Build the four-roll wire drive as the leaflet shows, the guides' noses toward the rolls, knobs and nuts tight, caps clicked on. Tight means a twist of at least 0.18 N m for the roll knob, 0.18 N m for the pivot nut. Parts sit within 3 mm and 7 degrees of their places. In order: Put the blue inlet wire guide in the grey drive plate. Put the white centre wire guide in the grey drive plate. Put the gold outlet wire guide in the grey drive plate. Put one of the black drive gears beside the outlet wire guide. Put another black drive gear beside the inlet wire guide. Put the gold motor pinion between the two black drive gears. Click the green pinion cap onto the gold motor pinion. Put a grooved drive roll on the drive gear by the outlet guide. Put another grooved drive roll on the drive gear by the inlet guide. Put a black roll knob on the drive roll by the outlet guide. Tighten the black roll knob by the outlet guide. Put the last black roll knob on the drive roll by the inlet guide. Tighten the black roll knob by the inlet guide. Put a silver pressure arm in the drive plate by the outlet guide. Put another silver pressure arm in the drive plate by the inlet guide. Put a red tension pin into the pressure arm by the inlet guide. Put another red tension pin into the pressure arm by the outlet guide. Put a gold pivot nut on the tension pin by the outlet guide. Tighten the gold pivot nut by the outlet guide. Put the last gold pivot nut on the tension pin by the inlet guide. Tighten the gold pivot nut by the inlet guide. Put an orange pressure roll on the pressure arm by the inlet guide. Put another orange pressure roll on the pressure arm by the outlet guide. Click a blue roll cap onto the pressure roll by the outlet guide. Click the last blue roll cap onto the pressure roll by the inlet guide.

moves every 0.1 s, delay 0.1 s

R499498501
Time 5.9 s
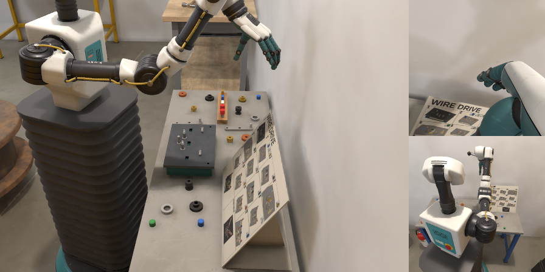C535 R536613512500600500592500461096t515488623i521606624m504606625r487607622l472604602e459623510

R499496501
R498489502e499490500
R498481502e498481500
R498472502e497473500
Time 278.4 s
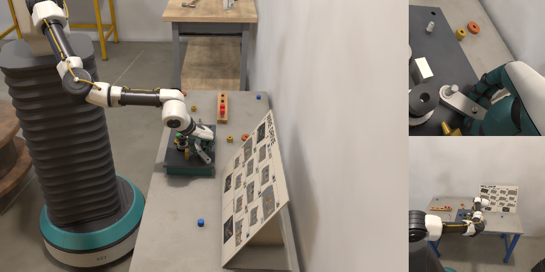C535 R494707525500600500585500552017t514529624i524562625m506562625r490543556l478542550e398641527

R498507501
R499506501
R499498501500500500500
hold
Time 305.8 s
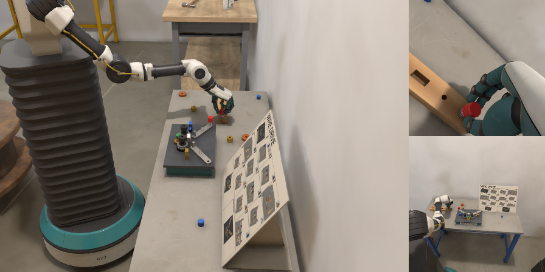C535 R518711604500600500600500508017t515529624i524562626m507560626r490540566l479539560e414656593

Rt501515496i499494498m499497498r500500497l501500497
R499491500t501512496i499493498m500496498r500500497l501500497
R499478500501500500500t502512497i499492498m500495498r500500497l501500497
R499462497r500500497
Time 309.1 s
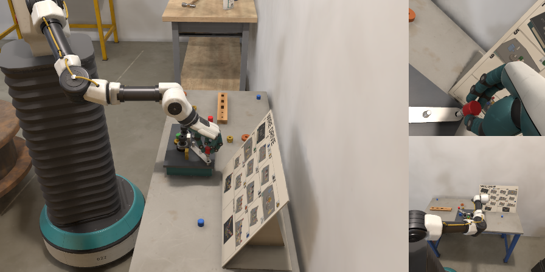C535 R501695513500600500600500508013t515532624i525561625m506560625r490543556l478542551e398638524

R499504501
R499504501
R499504501
R499504501
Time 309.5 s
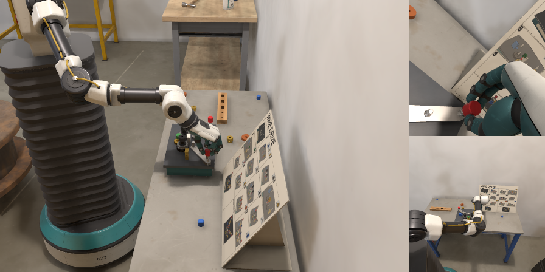C535 R501698513500600501600500508013t515532624i525561625m506560625r490543556l478542551e398639525

R499504501
R498505501i497489496m500494498
R498504501
R498502501
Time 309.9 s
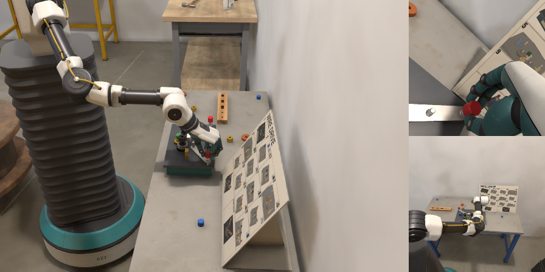C535 R501700513500600501600500508013t515532624i525561625m506560625r490543556l478542551e399640526

hold
hold
Rt501508498i499494498m500497499
Rt500499500i500499500m500499500
R499499501t500498500i500502500m500502500
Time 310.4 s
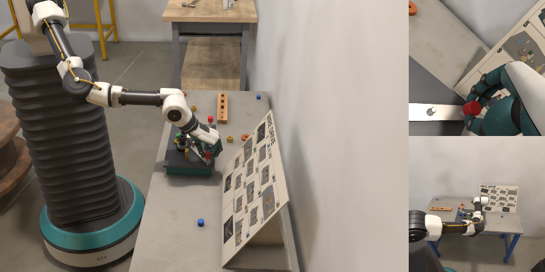C535 R501701513501600500600499508014t515532624i524561625m507560625r490543556l478542551e399641527

Rt500496500i500504500m500505500
Rt500492500i500510500m500511500r500499502l500499501
R499498501r500497503l501497503
Ri499505500r500498506l500499504
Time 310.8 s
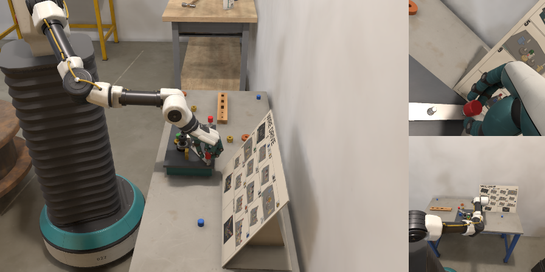C535 R501701513500600501600500508025t514527624i524567626m507566625r490543556l478542551e399641527

Rt501499500m500501500r500499504l501499503
Rl501499505
R499497501r500500502l501499504
R499491502r500500502l500500504
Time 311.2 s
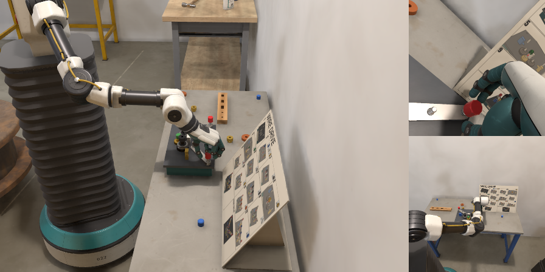C535 R501701513500600500600500508034t515522624i523572626m507571625r490540561l478540555e399641527

R499480503r500500502l500500502
R497470512499498500500r500500502
R495465527499494501500r500500502
R493470542500489501500r500500502
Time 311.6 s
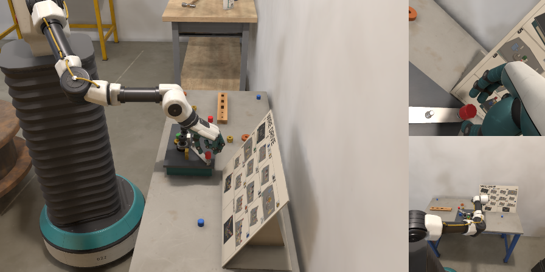C535 R501695515500600500600500509034t515523624i523572626m507571625r490540564l479539559e397638524

R493480551500485500500
R492492556500483500500
R492500558501481500500
R492505559501480501500
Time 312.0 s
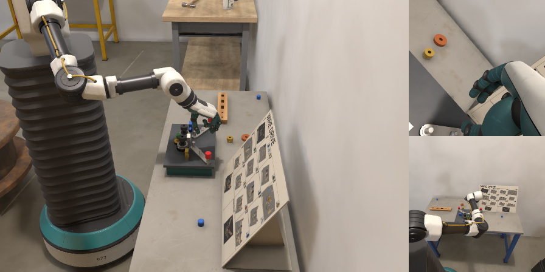C535 R498687533500600499596500527034t515523624i523572626m507571625r490540566l479539560e395638522

R492507558501479501500
R492508558500479500500
R492508557500478500500
R491509558500478500500
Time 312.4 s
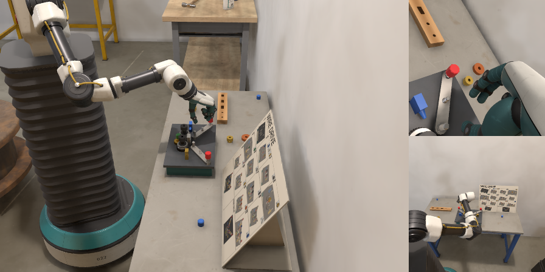C535 R495690556500600500585501553034t515523624i523572626m507571625r490540566l479539560e397648532

R492509557501478500500
R492509558501478500500
R492509557500478500500
R492509557500479500500
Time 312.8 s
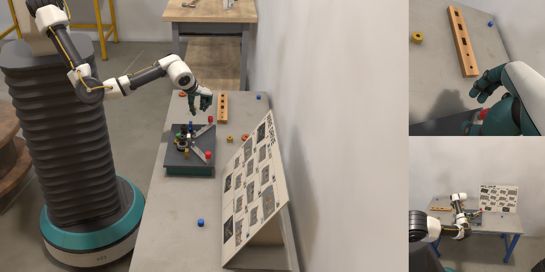C535 R492694579500600500565500576034t515523624i523572626m507571625r490540566l479539560e400657549

R491510557500480500500
R491510557500481500500
R491510557500482500500
R492511553500484500500
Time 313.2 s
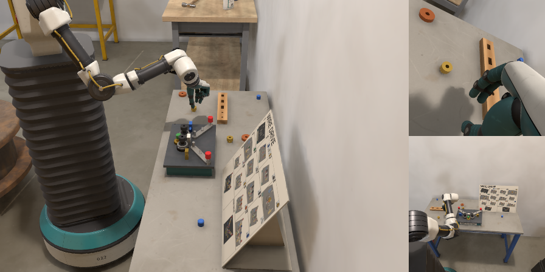C535 R489699602500600500541500591034t515523624i523572626m507571625r490540566l479539560e404662569

R493511549500486500500
R494512540500489500500
R495512530500493500500
R496509518
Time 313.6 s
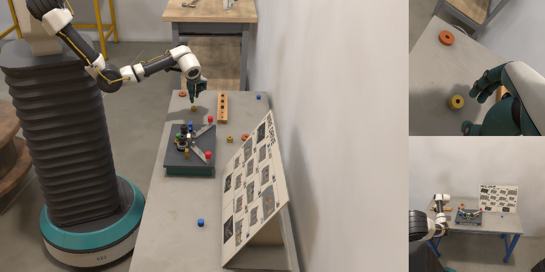C535 R487704620500600499523501597034t515523624i523572626m507571625r490540566l479539560e407662586

R498503508
hold
hold
R499506501501500500500
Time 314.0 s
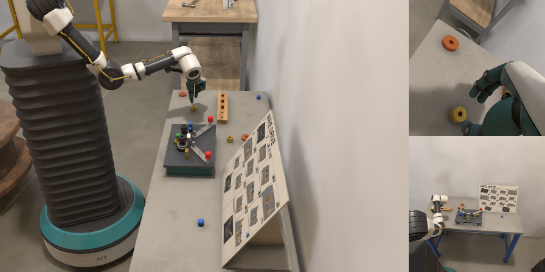C535 R486707626500600499519501598034t515523624i523572626m507571625r490540566l479539560e407662590

R500515502
R500522501
R500524501500500499500
R499522501
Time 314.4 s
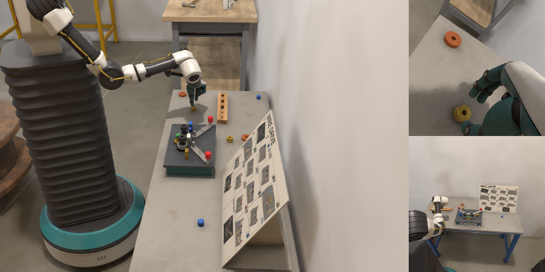C535 R487713626499600500519500598034t515523624i523572626m507571625r490540566l479539560e407661590

R499517501
R499509501
hold
hold
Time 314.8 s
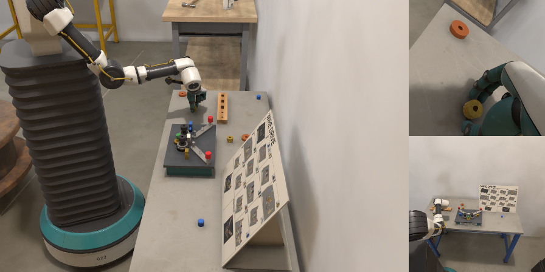C535 R487720626500600500519500598034t515523624i523572626m507571625r490540566l479539560e408661591

hold
Rt500504500i500494500m500495500
hold
Rt500504500i500494500m500495500
Rt500503500i500494500m500495500
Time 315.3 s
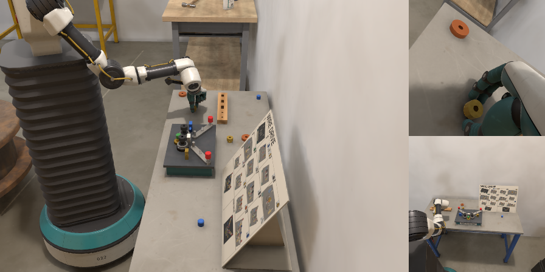C535 R487720626500600500519500598029t515525624i523568626m507568625r490540566l479539560e408661591

Rt500503500i500494500m500495500
Rt500501500i500498499m500495500
Rt500503499i500498499m500499499
Rt500508498i500496498m500498498r500500498l500501498
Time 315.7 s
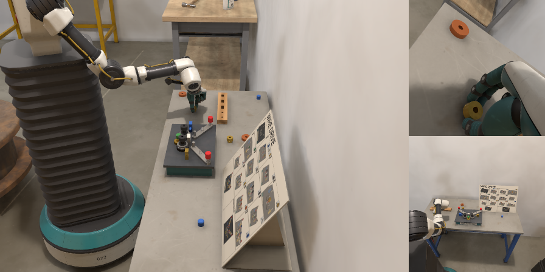C535 R487720627500600500519500598021t515526624i524563626m507563626r490540566l479539560e408661591

Rt501512497i499494499m499497498r500500497l501500497
Rt501509498i499496499r500500497l501501497
R499492498500499500500i499495499r500500497l501501497
R499482494m500496499r500500497
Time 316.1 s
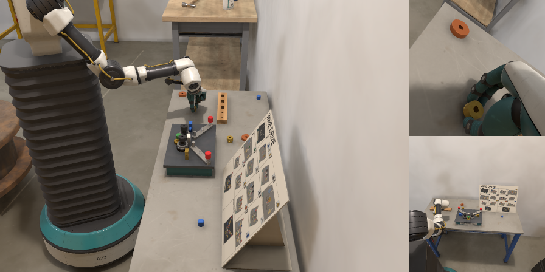C535 R487720626500600500519500598019t515528624i524562626m506563625r490540563l479539557e408661591

R501473483500495500500t501509498r500500497l500500498
R503469469500489500500t501510498r500500497l500500498
R505467456500483500500i499494498m500495498l500500498
R505467451500478500500t501512497i499493498r500501497l500501498
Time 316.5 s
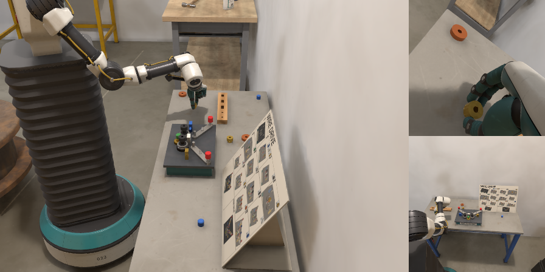C535 R487712620500600500512500599019t515528624i524562626m506563625r490540560l479540554e409660586

R506467450500476500500m500494498l500501498
R506468449500475500500
R505469452500477501500r500501499l500501499
R504471456500480501500
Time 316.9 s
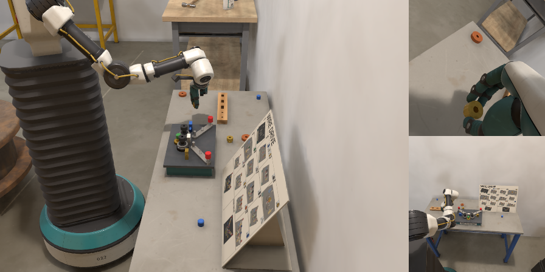C535 R490700600501600500480500598019t515528624i524562625m506563625r490541557l478541551e419652574

R503475463500485500500
R502480471500489500500t502512497r499501499
R500486481499493500500
hold
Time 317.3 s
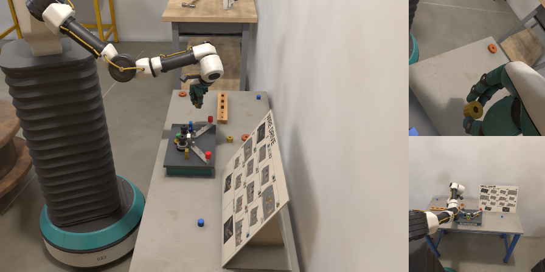C535 R492691584500600501459499591019t515528624i524562625m506563625r490542556l478542551e426643568

R499497499
hold
hold
hold
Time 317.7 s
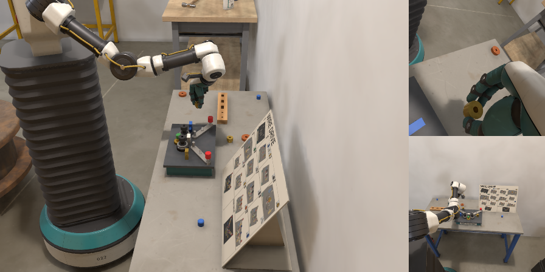C535 R492689582500600500456500590019t515528624i524562625m506562625r490543556l478542551e427641568

B499498501
B497495503
B495492505
B493489506
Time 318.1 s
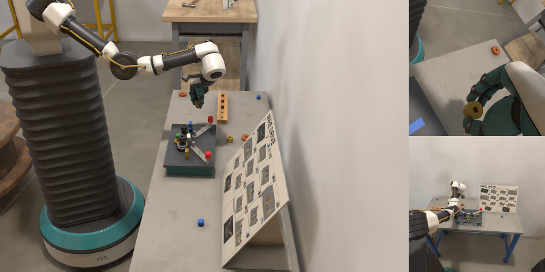C535 R492689582500600500456500590019t515528624i524562625m506562625r490543556l478542551e427641567

B491485508
B488482510
B487479511
B485476513
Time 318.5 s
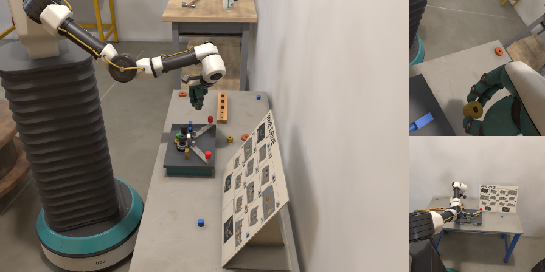C535 R492689579500600500454500589019t515528624i524562625m506562625r490543556l478542551e427641562

B484473515
B482471516
B481469517
B480467518
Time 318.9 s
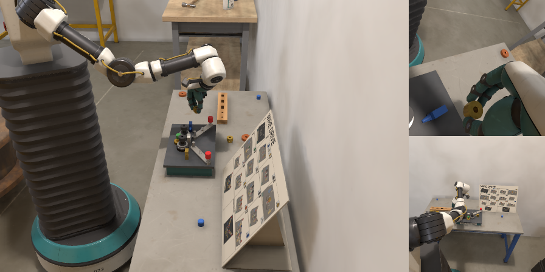C535 R491689572500600500451500587019t515528624i524562625m506562625r490543556l478542551e427641552

B479465519
R498498500 B478463520
B477461521
B476461521
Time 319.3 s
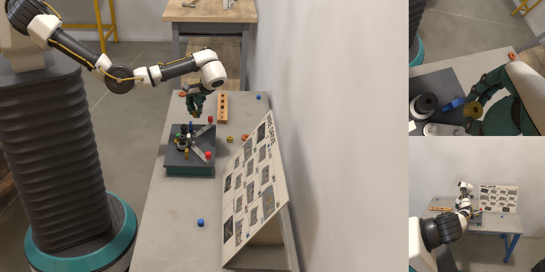C535 R490689562500600500445500584019t515528624i524562625m506562625r490543556l478542551e427641540

B476460522
B476460522
B476460522
B476460522
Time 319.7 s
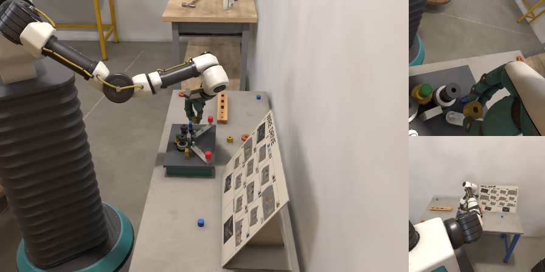C535 R489689552500600500440500580019t515528624i524562625m506562625r490543556l478542551e429642525

B476460522
B476462521
B477462521
B478463520
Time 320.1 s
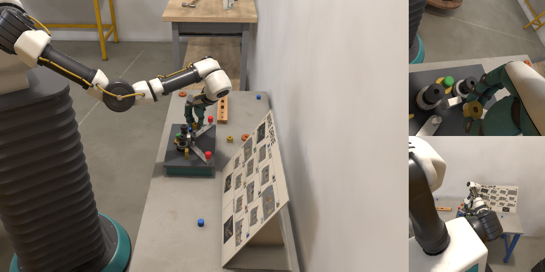C535 R490689542500600500435500576019t515528624i524562625m506562625r490543556l478542551e431641511

B479465519
B480467518
B482470517
B483472516
